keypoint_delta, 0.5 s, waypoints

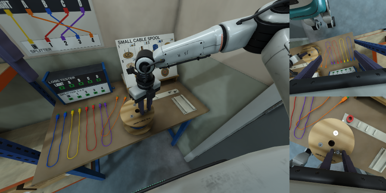R 3 404 294, 0 100 0, 79 0 62, 34. L -307 113 154, 0 100 0, -96 0 -28, 128. Base. Camera 517, 0 72 70, 100 0 0

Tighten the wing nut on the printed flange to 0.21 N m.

R500500499549500481449500521 L500500500 B500500500
